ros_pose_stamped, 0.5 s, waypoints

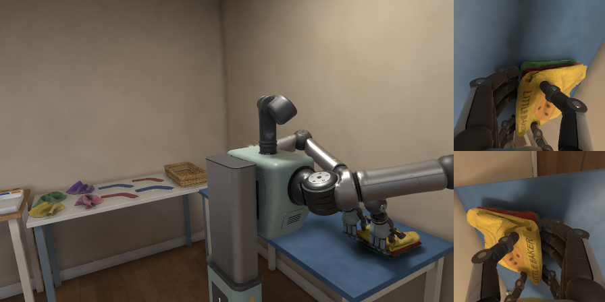R 498 -198 910, 47 4 -88, -88 5 -47, 35, tips 0 -27 145, 23 26 147, 0 26 146, -23 26 147. L 502 -73 910, 47 -5 -88, 88 1 47, 36, tips 0 27 145, 23 -26 147, 0 -26 147, -23 -26 147. Base. Camera -602 -825 1559, 50 84 -21, 86 -52 -5
right_pose: {position: {x: 0.4982, y: -0.1984, z: 0.9099}, orientation: {x: -0.672, y: 0.699, z: -0.152, w: 0.190}}
right_gripper: {position: 0.0351}
right_thumb: {thumb_x: 0.0000, thumb_y: -0.0272, thumb_z: 0.1449}
right_index: {index_x: 0.0230, index_y: 0.0260, index_z: 0.1467}
right_middle: {middle_x: 0.0000, middle_y: 0.0256, middle_z: 0.1463}
right_ring: {ring_x: -0.0230, ring_y: 0.0258, ring_z: 0.1466}
left_pose: {position: {x: 0.5022, y: -0.0732, z: 0.9100}, orientation: {x: 0.685, y: 0.686, z: 0.151, w: 0.191}}
left_gripper: {position: 0.0357}
left_thumb: {thumb_x: 0.0000, thumb_y: 0.0274, thumb_z: 0.1450}
left_index: {index_x: 0.0230, index_y: -0.0259, index_z: 0.1468}
left_middle: {middle_x: 0.0000, middle_y: -0.0260, middle_z: 0.1466}
left_ring: {ring_x: -0.0230, ring_y: -0.0263, ring_z: 0.1469}
base: {forward: 0.0000, left: 0.0000, turn_left: 0.000}

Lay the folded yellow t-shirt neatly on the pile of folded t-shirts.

right_pose: {position: {x: 0.4830, y: -0.1994, z: 0.9422}, orientation: {x: -0.678, y: 0.706, z: -0.123, w: 0.162}}
right_gripper: {position: 0.0355}
right_thumb: {thumb_x: 0.0000, thumb_y: -0.0275, thumb_z: 0.1449}
right_index: {index_x: 0.0230, index_y: 0.0257, index_z: 0.1466}
right_middle: {middle_x: 0.0000, middle_y: 0.0258, middle_z: 0.1463}
right_ring: {ring_x: -0.0230, ring_y: 0.0259, ring_z: 0.1465}
left_pose: {position: {x: 0.4867, y: -0.0726, z: 0.9428}, orientation: {x: 0.692, y: 0.693, z: 0.121, w: 0.163}}
left_gripper: {position: 0.0356}
left_thumb: {thumb_x: 0.0000, thumb_y: 0.0273, thumb_z: 0.1449}
left_index: {index_x: 0.0230, index_y: -0.0260, index_z: 0.1468}
left_middle: {middle_x: 0.0000, middle_y: -0.0261, middle_z: 0.1466}
left_ring: {ring_x: -0.0230, ring_y: -0.0264, ring_z: 0.1468}
